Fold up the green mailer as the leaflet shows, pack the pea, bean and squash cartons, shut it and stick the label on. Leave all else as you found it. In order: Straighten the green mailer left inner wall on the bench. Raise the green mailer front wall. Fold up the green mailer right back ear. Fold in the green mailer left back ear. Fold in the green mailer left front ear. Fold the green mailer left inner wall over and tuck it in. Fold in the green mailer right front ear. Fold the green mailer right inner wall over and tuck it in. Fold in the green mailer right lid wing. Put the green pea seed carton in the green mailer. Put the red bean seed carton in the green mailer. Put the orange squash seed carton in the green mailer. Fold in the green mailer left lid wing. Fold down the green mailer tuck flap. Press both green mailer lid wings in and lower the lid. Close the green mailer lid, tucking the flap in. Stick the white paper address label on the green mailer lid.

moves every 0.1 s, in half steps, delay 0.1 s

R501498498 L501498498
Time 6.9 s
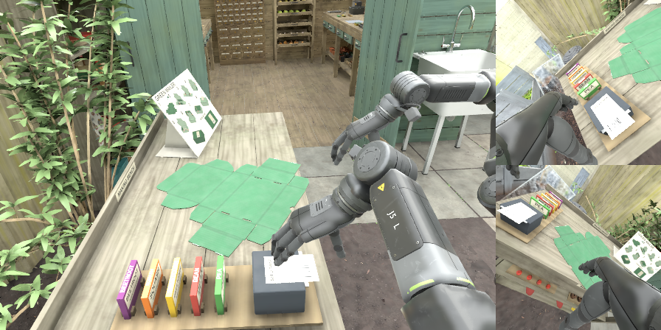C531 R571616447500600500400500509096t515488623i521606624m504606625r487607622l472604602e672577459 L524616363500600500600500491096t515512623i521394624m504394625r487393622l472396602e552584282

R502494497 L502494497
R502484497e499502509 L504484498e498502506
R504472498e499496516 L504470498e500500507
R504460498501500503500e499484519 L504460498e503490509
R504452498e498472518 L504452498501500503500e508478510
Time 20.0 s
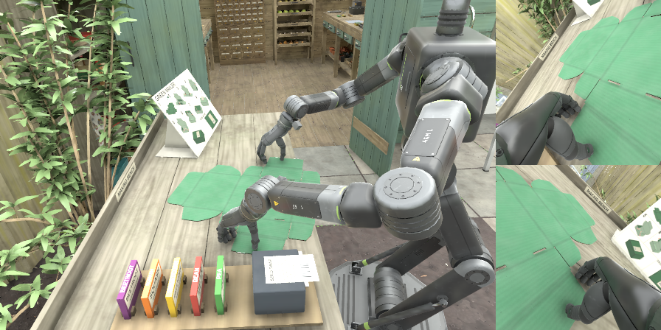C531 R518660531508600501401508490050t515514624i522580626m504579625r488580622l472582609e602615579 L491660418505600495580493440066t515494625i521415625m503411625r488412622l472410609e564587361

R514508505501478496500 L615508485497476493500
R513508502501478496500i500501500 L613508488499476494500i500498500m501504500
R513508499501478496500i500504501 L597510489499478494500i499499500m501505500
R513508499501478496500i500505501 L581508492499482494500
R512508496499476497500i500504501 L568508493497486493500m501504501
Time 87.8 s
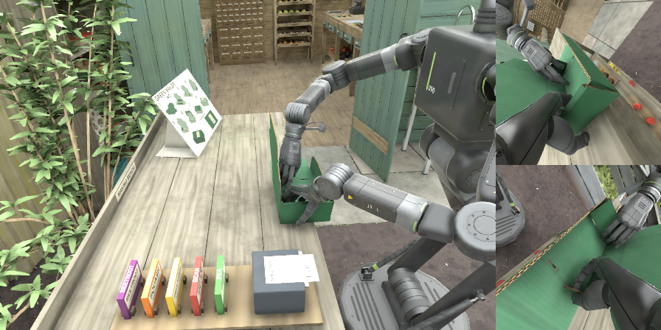C531 R526658498466591522505525403038t512537625i521547617m500632617r487615619l472595607e583592571 L529658438459591493510497401054t516480624i525410625m504412626r485417620l471399604e605611366

Li497504500r502500501
Li499507501m499501500r502502500
Li501507501r501504500
Li501506500r500504500
Lt500499501i500501500m500501500r500501500l501503502
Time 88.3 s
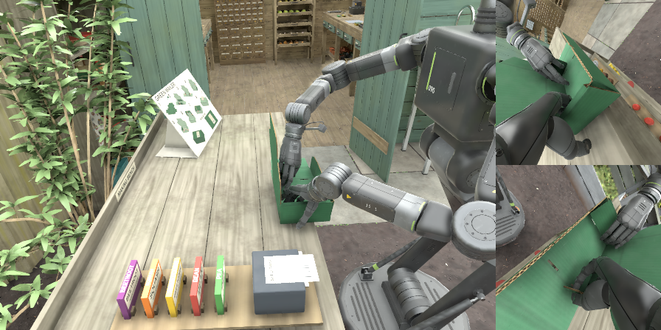C531 R526658498466591522505525403038t512537625i521547617m500632617r487615619l472595607e583592571 L529658438460591492511496401061t515486624i521411625m504411625r488415621l471396602e605611367

Lt501484501i500497500m500513500r500512500l501505503
Lt502476499i500497500m499508503r498511501
Lt504470495i500509500m500516497r498516497l500502501
Lt504470492i501514501m501516496r498516496
Lt503479493i502512501m501516495r499516495
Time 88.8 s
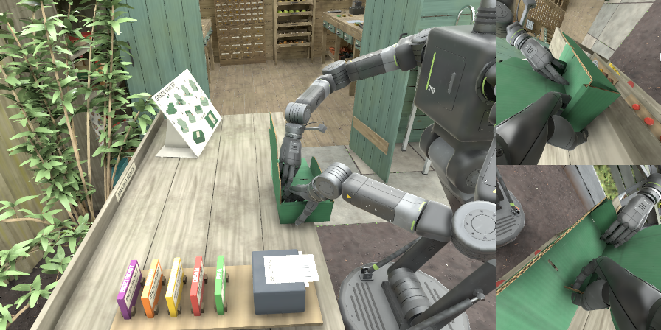C531 R526658498466591522505525403038t512537625i521547617m500632617r487615619l472595607e583592571 L529658439460591492511496401032t518464623i521412625m503422627r486426622l472401605e605611367

Lt504471486i502517498m501515494r500515495
Lt504470485i502517497m501515493r502514494
Lt503470485i502517496m501515493r502513495
Lt503471485i499516495m500514493
L501498506t502471484i497515494
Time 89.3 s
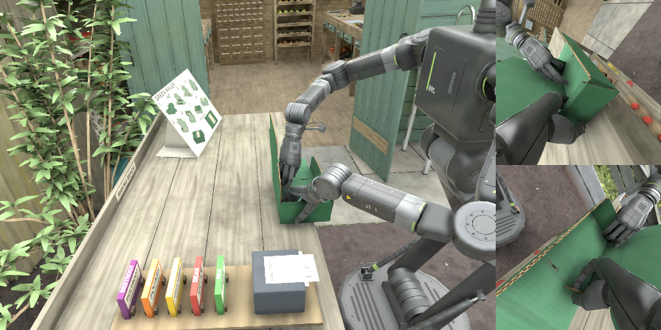C531 R526658498466591522505525403038t512537625i521547617m500632617r487615619l472595607e583592571 L528658437460591492510495401004t519454622i524435624m505435622r484435619l470401605e605610366

Lt501470484
hold
hold
L498500503501500516500l503501500
L497500505500502532500t501481491i499508497m501508496r501507498
L498500503499502540500
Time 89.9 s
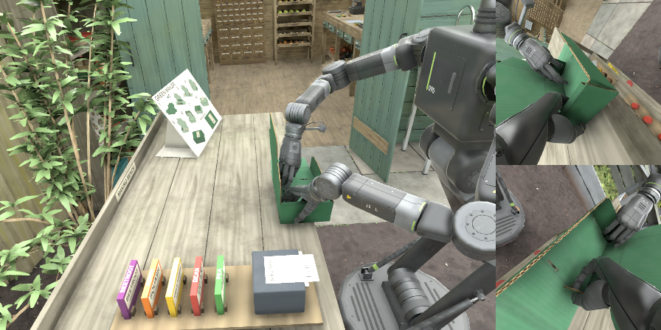C531 R526658498466591522505525403038t512537625i521547617m500632617r487615619l472595607e583592571 L529659438457590492510495401004t517455623i523437623m503436622r484436619l470401605e606611366

L499502504498500542500r501506498l503501500
L499506504497500539500
L499508504498500535500
L501512503500502529500
L502518501499502526500
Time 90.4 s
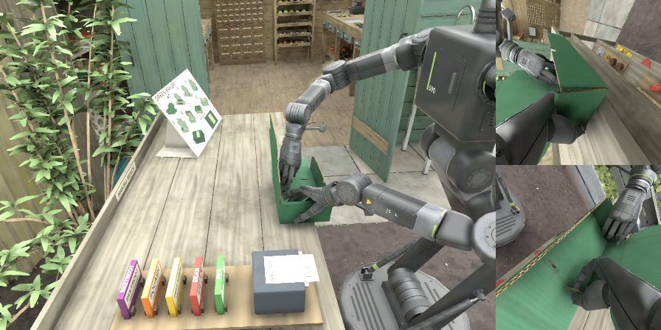C531 R526658498466591522504525403038t512537625i521547617m500632617r487615619l472595607e583592571 L528658438432573490510496401004t519457624i523438623m504438621r484437619l470404606e615615364

Ll503501500
R503524507 L500522500500502514500
hold
Lt499486494i499505498l503501501
Lr501504498
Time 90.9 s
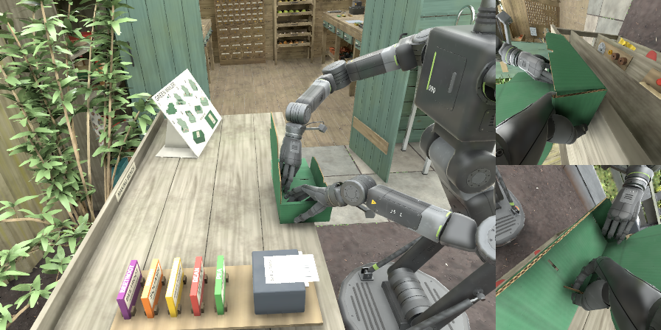C531 R526658498466591522504525403038t512537625i521547617m499632617r487615619l472595607e583592571 L528658438428568489511496401005t520459624i523439622m504439620r485439618l471405606e618617365

L501522498500504514500t495497499i498493503m500493505r503495503l502515503
L502524497500504517500t496492497i499495503m500493505r503495503l502521503
L502526497500504517500t496489497i499497502l501522501
L502528497499504519500t497488496m500499500l501516500
L503530495498504520500
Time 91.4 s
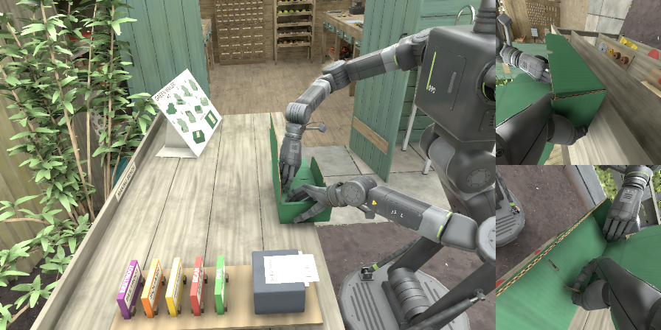C531 R526658498466591522505525403038t512537625i521548617m499633616r487615619l472595607e583592571 L528657439426567489511496401012t519461625i521435625m504433625r488435621l472425609e618617365

L503534495498504520500l500504500
L503536495498504520500
L502538494
L502540494499504519500
hold
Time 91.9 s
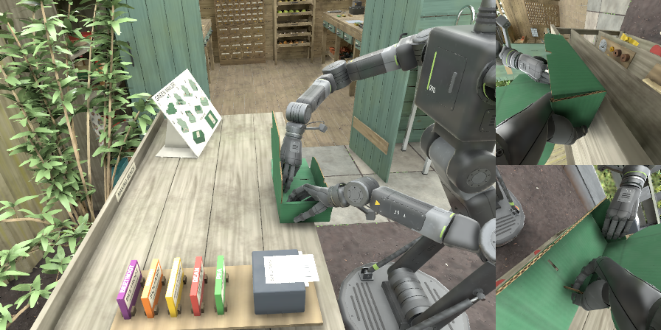C531 R527657498465591522504525403038t512537625i521547617m499633616r487615619l472595607e583592571 L529657439424564489511496401012t518462625i521436625m504434624r488435621l472434609e620619366

hold
L500540493
hold
hold
L500540493
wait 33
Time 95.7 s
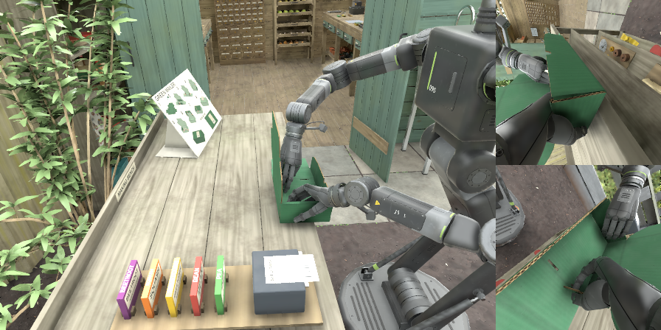C531 R527657498465591522504525403038t512537625i521547617m499633616r487615619l472595607e583592571 L529657439424564488512496401012t517462625i521436625m504434624r488435621l472434609e620619366

hold
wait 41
L498536492500506514500t499484494i500502499m500501500
L497530493500504510500t501474489i500507498m500504499r500502500
L496524492501504506500t503465482i499512496m500506498r500503499
L496518495502504501500
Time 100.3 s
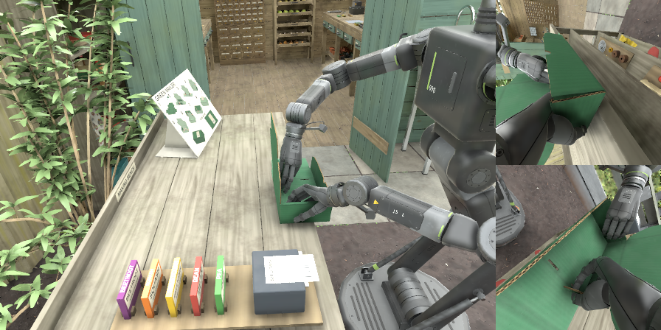C531 R527658498466591523504526403038t512537625i521547617m499633616r487615619l472595607e583592571 L529658439426566487512495401007t517460625i521440623m504436624r488436621l472434609e619619366

L496512495503506499500t503466483i500509497m500504499r500503500l500501500
L495508497506506499500r500501500
L495506497506506499500i500511496r500502500
Lr500503499
Lm501504499
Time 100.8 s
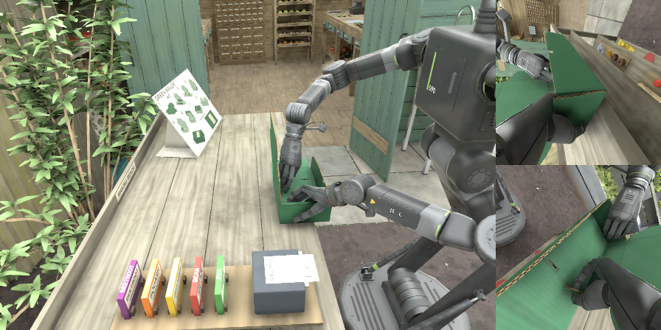C531 R527658498466591523504526403038t512537625i521548617m499632617r487615619l472595607e583592571 L529658438430570488512495401004t516457624i521439624m504438623r488437621l472435609e617617365

hold
L496508499502504501500
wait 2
L494498498504502488500t502483493i500506498m500502499r500501500
L493488500505502475500t500499500i500501500m500501500r500500501
L491482499507502466500t500501500i500499500m500499500r500499500l500499500
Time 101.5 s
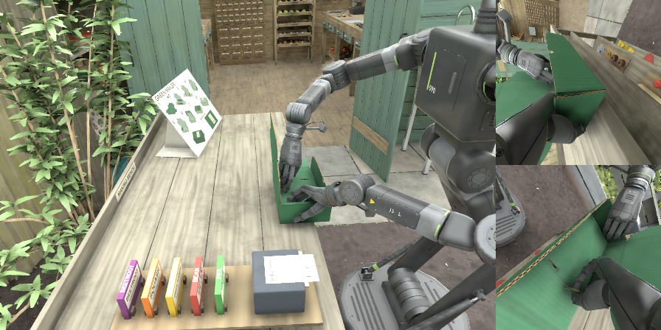C531 R527658498466591523504526403038t512537625i521548617m499632617r487615619l472595607e583592571 L529658438432572489511495401004t516457624i520439624m504438623r488437621l472435609e616615364

L493474500507500466500t499501500i500499500m500498500r500499500l500498500e459476503
L503462502503498463500t499501500i500498500m500498500r500498499l500497500
L514452507502498462500t500502500i500498500m500497500r500497500l500496500
L514442512500498461500t500513499i500490501m500491501r500491500l500492500
L506440516498496460500t499524498i500484501m500485501r500488501l500488500
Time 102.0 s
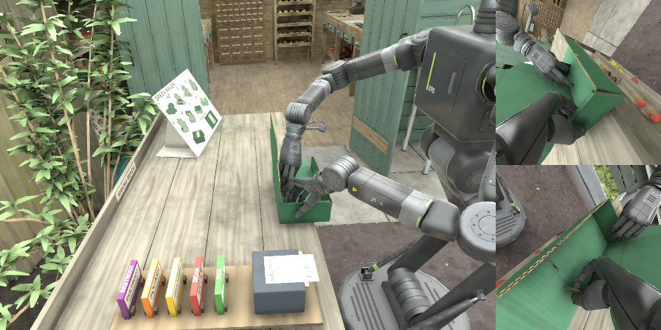C531 R527658498466591522505525403038t512537625i521548617m499632617r487615619l472595607e583592571 L530651439456590491510495401011t516462625i521436624m504435624r488435621l472432609e605609365

L500448524498494460500t499529497i500480501m500482501r500484500l501486500
L499462533499492463500t499522499i500480500m500481500r500482500l501486500
L501486552501492467500t500514501i500484500m500484501r500484500l501489499
L503508566502490472500t500506501i500492499m500492500r500491500l501496499
L506524562502492480500i500499500m500499500r500498500l500497499
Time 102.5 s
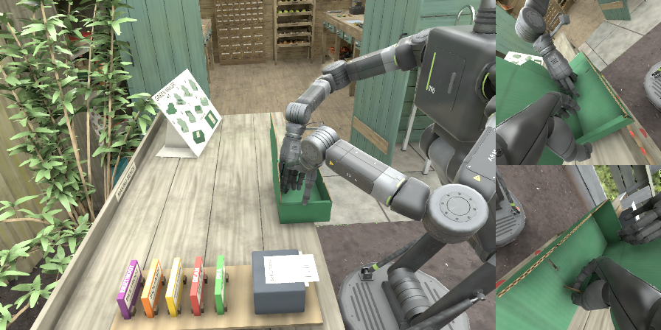C531 R527658498466591522505525403038t512537625i521548617m499632617r487615619l472595607e583592571 L533641446488599490513491401070t515494624i521408626m504409625r488411622l473411609e592604373

L507530543502496487500i500503500m500503500r500502500l499497499
L510538521501500491500i500504500m500504500
L512548504502500494500i500504500
L509554497r500501500
L502556497
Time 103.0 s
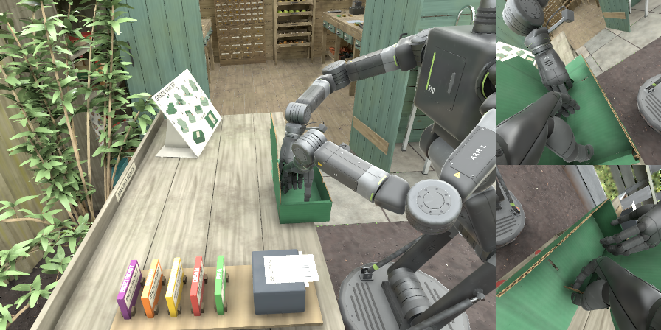C531 R527658498466591522505525403038t512537625i521548617m499632617r487615619l472595607e583592571 L536649456501600491515491402071t515496624i521410625m504410625r488409622l472409608e589608382

L499550497
L498542499
L498538499
L499536497
L501536496i500497500
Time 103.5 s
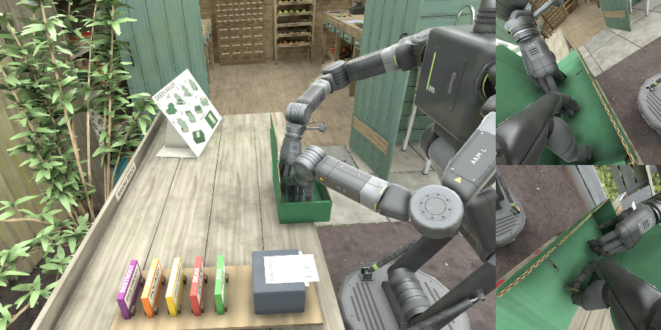C531 R527658498466591523504525403038t512537625i521548617m499632617r487615619l472595607e583592571 L536659456500600493515493401068t515496624i521413625m505412625r488410622l472408608e592612383

L502536494i500496501m499497501
Li500495501m499496501
Li500494501m499495501
Li499493500m499495501
R501516506t502512496i500494497m503496503 Li499492500m499495501
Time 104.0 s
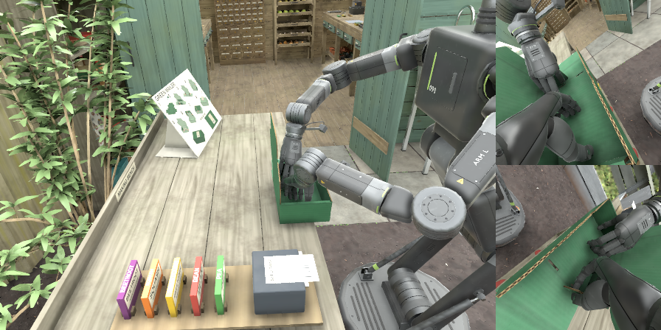C531 R527658498466591523504526403038t512537625i521548617m499632617r487615619l472595607e583592571 L536659457500600496515496401067t515496624i521415625m504413625r488410622l472408608e593612383

R501502503t500499500i500499500m500500501 L503534492i499491500m499494501
R501490498i500501500m500499500l500501500 L504534491
R502480494t500498500i499501500m501499500l500502499 L504534491i499490501
R504460498503502499500t500499500i500501500m501499500l500502499 Lm499495502
R508436510488508499500t500498500i500502500l500503499 Li499491500
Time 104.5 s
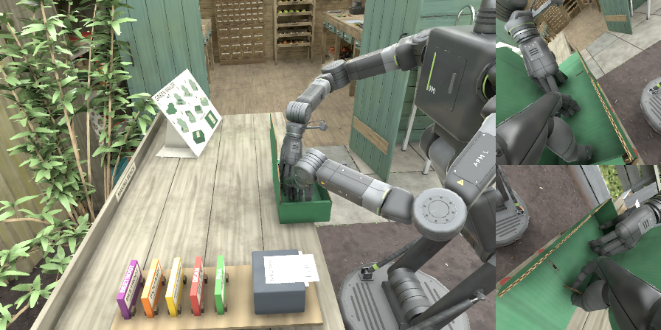C531 R527656498467591527505530405041t512535625i521550618m499632617r487615619l472595607e582591570 L536659456500600497515497401069t515496624i521413625m504411625r488410622l472408608e593613382

R511430522477514499500t501487499i500519505m502490504r500497501l499508496 L503536495i499491499
R511440527470520498500t502476499i500529507m503483507r501495502l500507496 Lm500497501
R510458528470526498500t502473500i500530506m503482507r501494502l500506497
R507476529474532499500i500520502m502487504r500495502 Li499491499m500498501
R503488531477534499500t501492499i500511500m502492502r500497501
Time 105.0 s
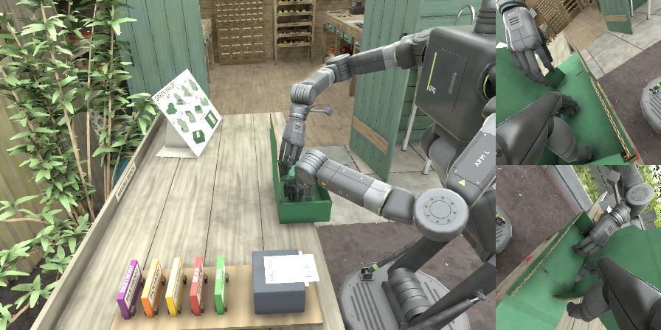C531 R531641501470594514492512401069t514513625i521578625m502616623r487610620l472603603e589587581 L536659456499600497515497401071t515496624i521412626m504409625r488410622l472408608e593612382

R506494533480536498500m501495501
R508496535481536496500 Li499491498m500499501
R512498535482538498500t500499500i500501500m500498500l500499500
R513500533482538498500l500498501
R515502527483538496500l500498501 Li499490499
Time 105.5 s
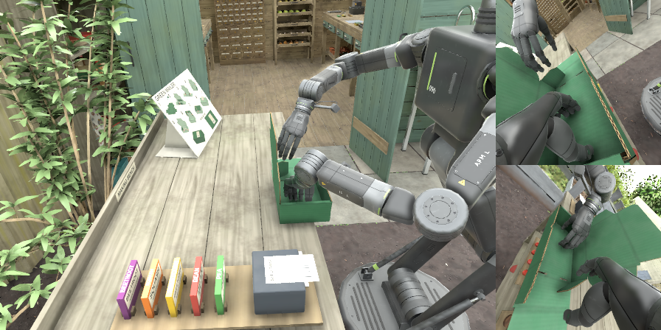C531 R534639509474596505461494408078t515505624i521588625m504607625r487608621l472604602e600588591 L536659456499600497515497401071t515496624i521412625m504409625r488410622l472408608e593613382

R514504522483538496500r500499500l501496502 Lm500499502
R511506515485538494500
R506508516485538494500l500497502 Li499494500
R498510520485538494500l500498501
R492516526482536495500l500497502e525508510 Li500497500
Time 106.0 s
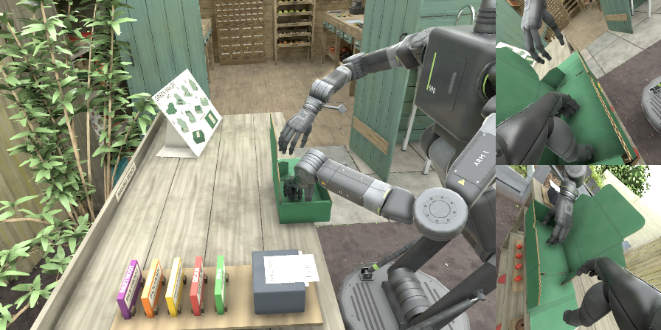C531 R538640514478598499433484427079t515504624i521589625m504606625r487607621l472599605e610591595 L536659456499600497515497401073t515496624i521407625m504410624r488410622l472408608e593613382

R487520525480536494500m500498500r500499500l500497502 Li500498500m499498503
R481522521481536492500m500497500r500498500l500497502 Li500500501m499498503
R476526510481536492500m500496500r500496500l500496502 Li500501500
R469534488483534493500m500496500r500496500l500497501 Li500501500
R463542465485532494500m500496500r500496500l500497501 Li501502500
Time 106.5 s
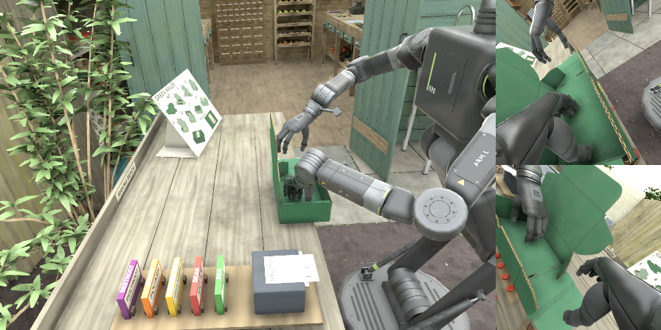C531 R535645520482598489413479455077t515504624i521589625m504604625r487604621l472594607e614595596 L536659456499600497515497401072t515496624i520406625m504412625r488410622l472408608e593613382

R479536442491526496500m500496500r500496500 Li501502500m499496503
R516522428501518503500m500496500r500496500 Li501503501
R533508416510514507500m500495500r500496500 Li501503501m499495503
R528504407513516509500m500495500r500495500 Li501504501
R505502404512518508500m500495500r500495500e465560403 Li501505500m498494502
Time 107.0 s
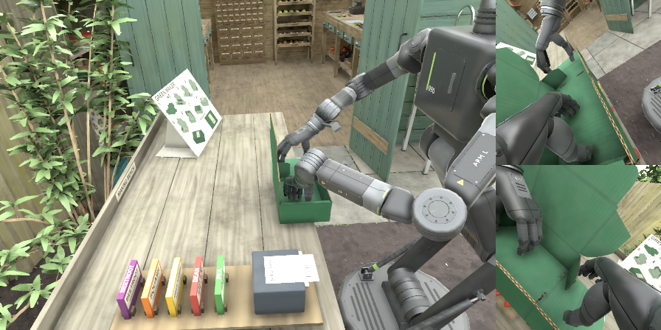C531 R535652506480597488406477475074t515504624i521589625m504597625r488597621l473589609e611611583 L535659457499600497515497401071t515496624i520407625m504413625r488410622l472408608e593613382

R488502404508518503500m500496500r500495500
R477502428504512501500m500496500r500496500 Li501506500m498493502
R481502460i500501500 Li501507501m498493503
R492480490502500494500m501499500 Lm498492503
R507438507502498480500m501500501 Li501508501
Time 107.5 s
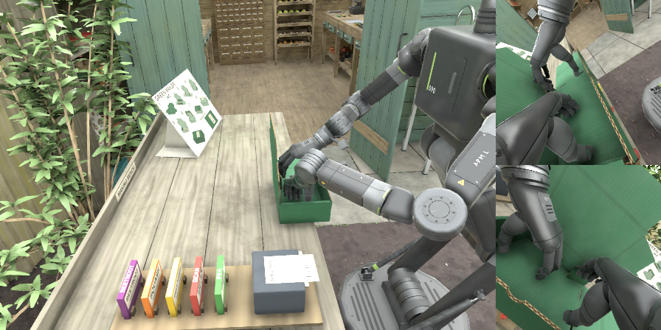C531 R533652487476597497404475485070t515504624i521589625m504589625r488591621l473589609e604622563 L536659456499600497515497401071t515496624i520407625m504412625r488410622l472408608e593613382

R514426512503498475500 Li502509500
R510456507 Lm498491503
Li501509500
Lm498490503
Li500506501
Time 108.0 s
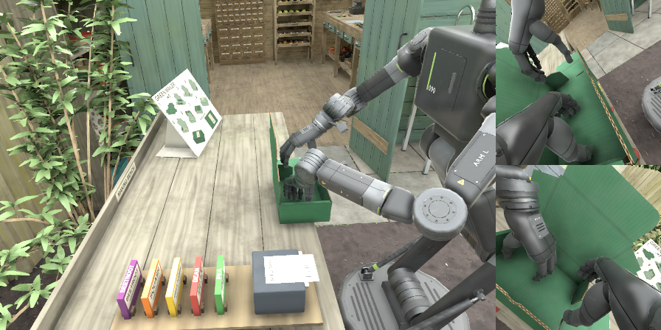C531 R536641488488599498402487484070t515504624i521589625m505589626r488590621l473589609e598618563 L536659457499600497515497401069t515496624i522411625m504412625r488410622l472408608e593613382

Lm498490503
Lm498489503
R494502501
R493502503
R493502503 Li499506501
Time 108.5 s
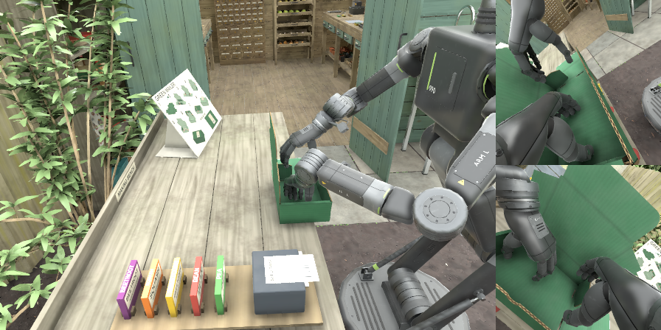C531 R536641488487599498402487484070t515504624i521589625m505589626r488590621l473589609e598618563 L536659456499600497515497401069t515496624i522411625m504412625r488410622l472408608e593613382

Li499505501m498488502
hold
hold
R523492533499494494500 Lm499488502
R552484565498490492500e536474581
R568484588496488492500 Li499506500m499488502
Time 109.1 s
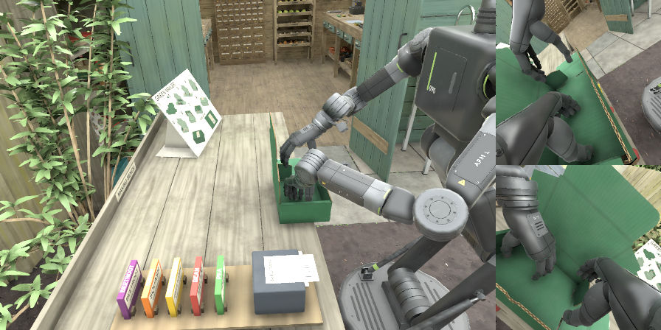C531 R537641490489599497402488482070t515504624i521589625m505589626r488590621l473589609e599617565 L536659456499600497515497401070t515496624i521411626m504411625r488410622l472408608e593613382

R572492589493486493500
R574498575493488493500
R580502560493490493500
R583504542493494493500 Li499505500
R579512533495496497500 Lm499487502
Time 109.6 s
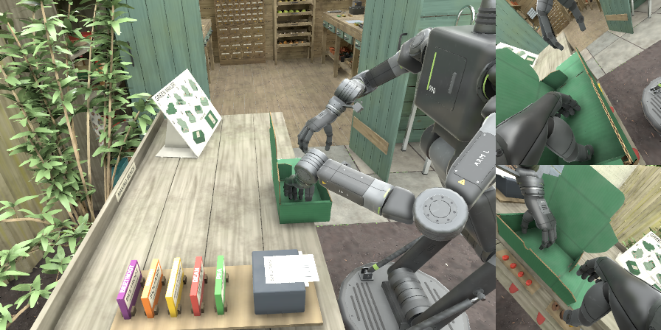C531 R557639510495599491404492473070t515504624i521589625m505589626r488590621l473589609e618607590 L536659456499600497515497401070t515496624i521411626m504412625r488410622l472408608e593613382

R554538520492498512500
R524562511490498525500 Lm499486501
R494566505495500521500 Li499504500
R467550499501502513500
R441526486505506506500e472542466 Lm500486501
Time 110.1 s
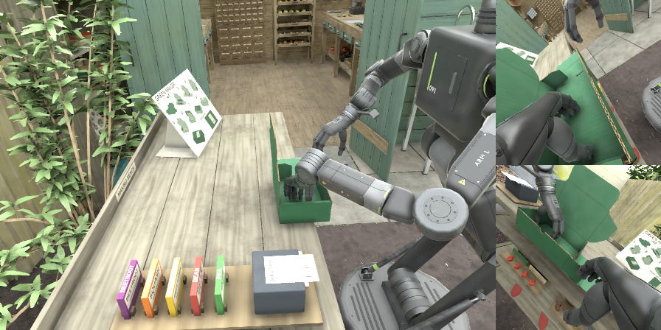C531 R568649515484598485406481472070t515504624i521589625m505589626r488590621l473589609e636602599 L536659456499600496515497401070t515496624i521411625m504411625r488410622l472408608e593613382

R429508473509508504500
R435498450512510501500m500500499
R448498430512512496500
R467494417511508488500
R486490415509502480500 Lm500486502
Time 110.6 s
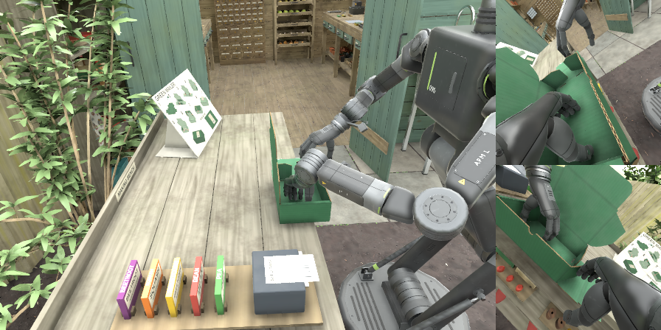C531 R554652506481598494405480477070t515504624i520589625m504589625r488590621l473589609e624616585 L536659456499600496515497401070t515496624i521411625m504411625r488410622l472408608e593613382

R506488421506500477500i501501500 Li499504501
R520488436505500482500e454520437
R514470466501498496500
R501452496495496507500
R496454524490496518500
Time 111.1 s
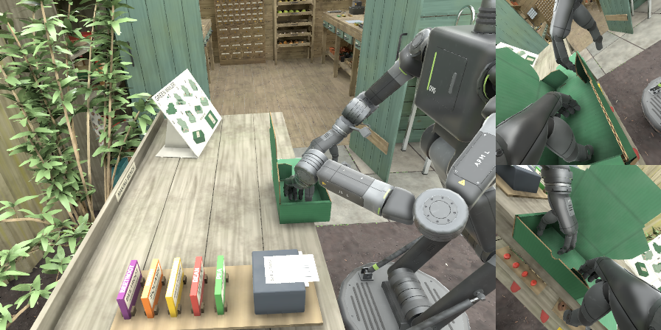C531 R556648490494600499403494478071t515504624i521590625m504589625r488590621l473589609e611624567 L536659456499600497515497401071t515496624i521410626m504410625r488410622l472408608e593613382

R505470542487498525500 Li498505500
R522490564486498531500
R536502578486500534500 Lm499487502
R542512580489500534500
R540520576489502534500e617436583
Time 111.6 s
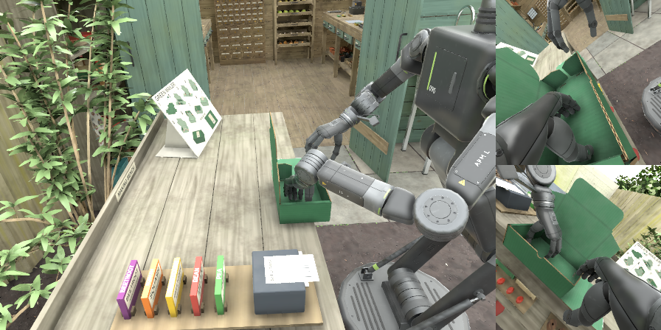C531 R560641501472595489407470478070t515504624i521590625m504589625r488590621l473589609e626618584 L536659456499600497515497401070t515496624i521411625m504410625r488410622l472408608e593613382

R534536567491504535500e608446558
R530552559492506536500e604468528 Li500503500
R521566544493506534500 Li500502500
R514574532496508534500
R507582517499512533500 Lm499487501
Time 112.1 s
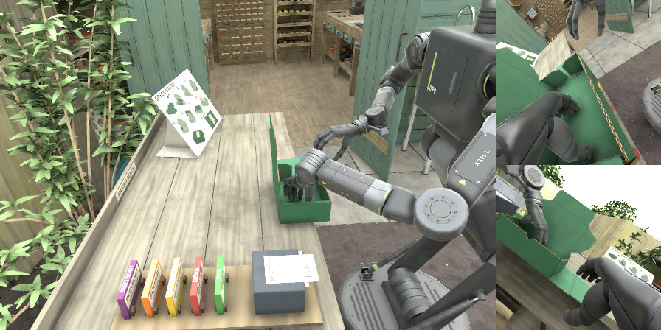C531 R568650517444581483420442484070t515504624i521590625m504589625r488590621l473589609e653608595 L536659456498600496515497401070t515496624i520412625m504410625r488410622l472408608e593613382

R503582507503514531500 Li500501500
R498554499502510521500 Lm499488502
Lm499488502
Li501501501
hold
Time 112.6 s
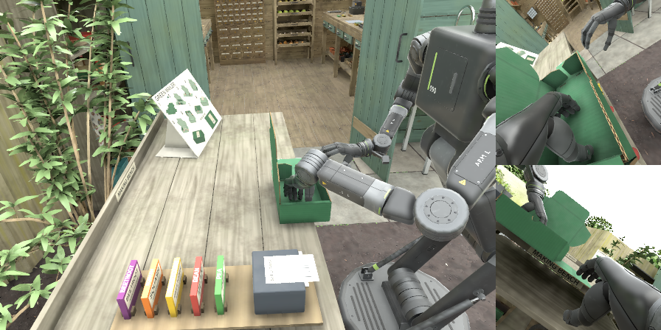C531 R569665519427568489433427490070t515504624i521590625m504589625r488590621l473589609e663618584 L536659456499600497515497401070t515496624i520412625m504410625r488410622l472408608e593613382

hold
hold
R491532499499500512500e489516485
R485562497496500524500 Li501500500m498489502
R479576495495500528500
R469572496495500525500
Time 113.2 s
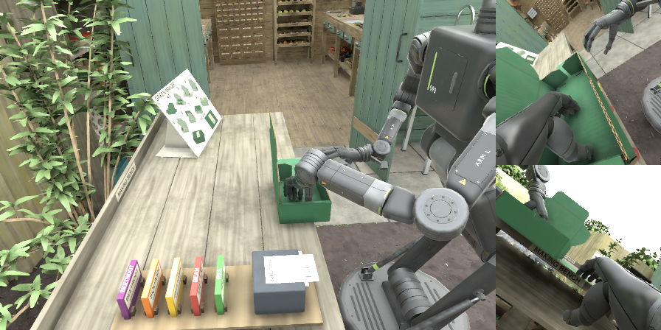C531 R567670519422562488439422490070t515504624i521590625m504589625r488590621l473589609e661621581 L536659456499600496516497401070t515496624i521412625m504410625r488410622l472408608e593612382

R456556497498500518500
R445538499499498512500
R440518500 Li501499500
R440502500500500500500 Lm497490502
R460470499500502493500 Li501499501
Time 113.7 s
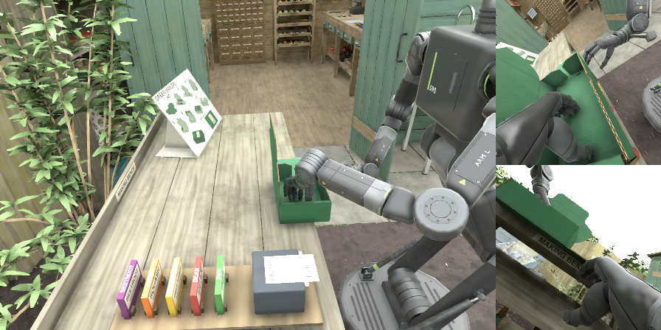C531 R556682518414549486452413492070t515504624i521590625m504589625r488590621l473589609e650630571 L536659456499600497515497401070t515496624i521412625m505410625r488410622l472408608e593613382

R483438500501500488500
R501416498500498483500
R507410493499494477500 Li501498500
R510406485496490471500m499502500
R510408475494484469500m499502501 Li502498500
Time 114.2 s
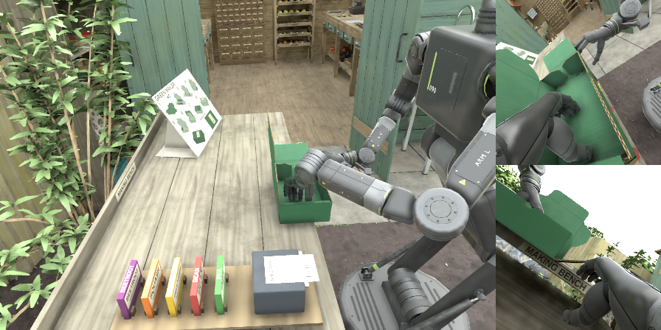C531 R553668517420558485442419492070t515504624i521589625m504588625r488590621l473589609e653626578 L536659456499600497515497401070t515496624i520412626m504410625r488410622l472408608e593612382

R507408461493486471500i500501500e491470538 Lm497491502
R504416452497492473500e462480527
R501428442503500478500i500502500m501499500e449502504 Li502497500
R496444439511506484500e445526474
R486466439516510484500e439544448
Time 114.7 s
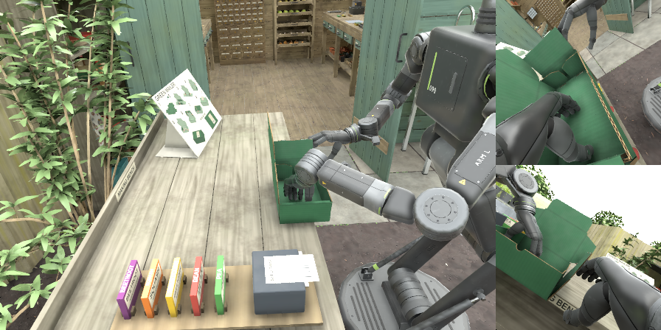C531 R556646507437574478426434489070t515504624i521589626m504590626r488590621l473589609e649620585 L536659456499600496515497401070t515496624i521412626m504410625r488410622l472408608e593613382

R474484443520510482500
R464502453519506479500 Lm497491502
R460516460520502478500
R461524468521500476500i502501500 Li502497499
R467526475525500474500
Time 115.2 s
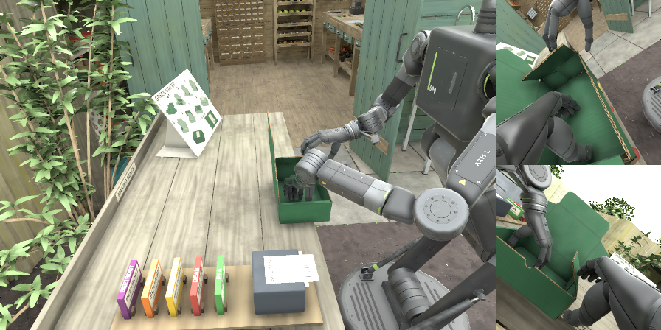C531 R551643495448585494416448485071t515504624i520590625m504589626r488590621l473589609e633630570 L536659456499600496515497401070t515496624i521411626m504410625r488410622l472408608e593613382

R477522477530502474500 Li502497500m497492502
R485516480533504477500
R490512483535504478500i501499500e443504441 Li500498500
R490510486535504481500i500499500e445498443
R490514486539504483500m500499500 Li500499500
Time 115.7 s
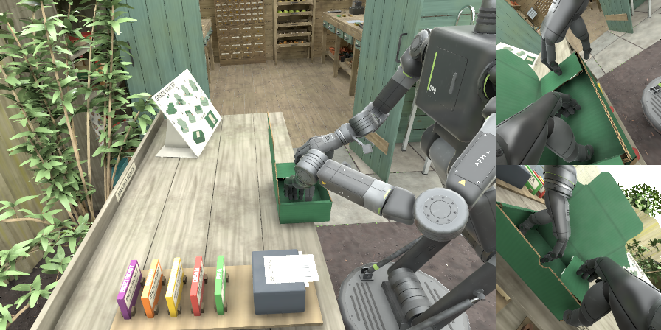C531 R547647490466592518407471477071t515504624i522590625m504590625r488590621l473589609e618632556 L536659456499600497515497401071t515496624i522409625m504410625r488410622l472408608e593613382

R492520487537502484500
R500522493527496485500 Li499500500
R507520500516490484500
R514522507509484484500m501498500 Lm498493503
R516522511506478487500 Li499501501
